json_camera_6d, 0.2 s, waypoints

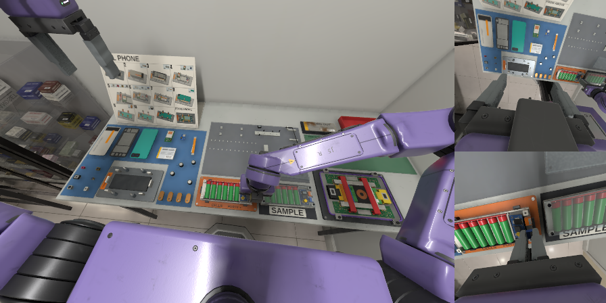R 86 152 531, 0 53 85, 100 7 -5, 12. L -300 -180 329, 0 53 85, 99 10 -7, 94. Base. Head 7 58. Camera 1382, 0 -53 -85
{"right": {"position": [0.086, 0.152, 0.531], "rotation": [0.088, -0.844, 0.529, 0.996, 0.074, -0.047], "gripper": 0.012}, "left": {"position": [-0.300, -0.180, 0.329], "rotation": [0.123, -0.841, 0.527, 0.992, 0.105, -0.065], "gripper": 0.094}, "base": [0.000, 0.000, 0.000], "head": [0.124, 1.011]}

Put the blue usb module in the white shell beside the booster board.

{"right": {"position": [0.086, 0.155, 0.536], "rotation": [0.088, -0.844, 0.529, 0.996, 0.074, -0.047], "gripper": 0.000}, "left": {"position": [-0.300, -0.180, 0.330], "rotation": [0.124, -0.841, 0.526, 0.992, 0.106, -0.065], "gripper": 0.094}, "base": [0.000, 0.000, 0.000], "head": [0.125, 1.005]}
